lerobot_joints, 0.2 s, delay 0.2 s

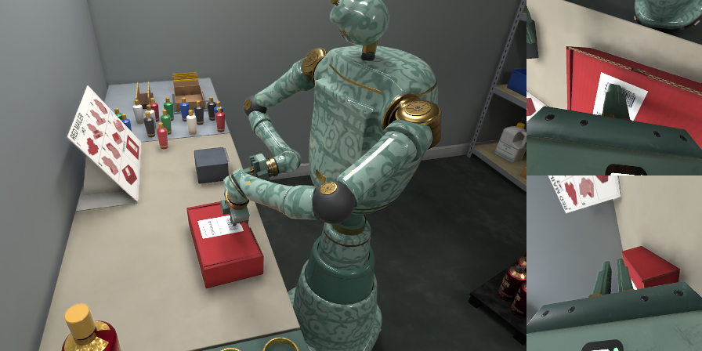R joints 45 41 -109 123 -5 -122 60, 386 -168 125, 98 -7 -16, -16 3 -99, 12. L joints 74 21 -97 86 104 -64 76, 445 -7 90, -3 -41 -91, 7 91 -42, 0. Torso joints 465. Base. Camera 731 879 875, -33 -76 -56, -92 39 1
{"right_j1.pos": 45.0, "right_j2.pos": 40.7, "right_j3.pos": -108.6, "right_j4.pos": 122.6, "right_j5.pos": -5.5, "right_j6.pos": -121.8, "right_j7.pos": 59.9, "right_grip.pos": 11, "left_j1.pos": 74.5, "left_j2.pos": 20.9, "left_j3.pos": -96.7, "left_j4.pos": 86.0, "left_j5.pos": 103.9, "left_j6.pos": -63.9, "left_j7.pos": 75.7, "left_grip.pos": 0, "t1.pos": 464.9, "forward.pos": 0.0, "left.pos": 0.0, "turn_left.pos": 0.0}

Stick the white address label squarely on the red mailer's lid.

{"right_j1.pos": 45.0, "right_j2.pos": 40.6, "right_j3.pos": -108.6, "right_j4.pos": 122.6, "right_j5.pos": -5.5, "right_j6.pos": -121.9, "right_j7.pos": 59.9, "right_grip.pos": 45, "left_j1.pos": 78.8, "left_j2.pos": 26.0, "left_j3.pos": -95.3, "left_j4.pos": 91.5, "left_j5.pos": 108.8, "left_j6.pos": -68.0, "left_j7.pos": 76.7, "left_grip.pos": 0, "t1.pos": 464.8, "forward.pos": 0.1, "left.pos": 0.0, "turn_left.pos": 0.0}
